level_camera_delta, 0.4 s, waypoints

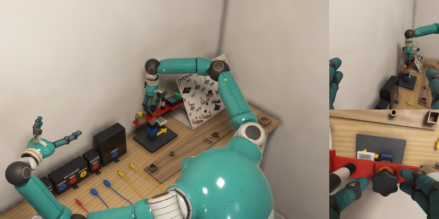R -36 1073 1367, 1 100 0, -58 0 -81, 49, tips 0 -33 145, 12 33 147, -12 32 147. L -359 829 928, 27 7 96, 96 11 -27, 126, tips 0 75 145, 12 -74 147, -12 -74 147. Base. Camera 1297, 1 62 78, 100 -2 0

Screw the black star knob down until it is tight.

R498500500499390500499t500500500i500501500m500501500 L500500500500500500500 B500500500
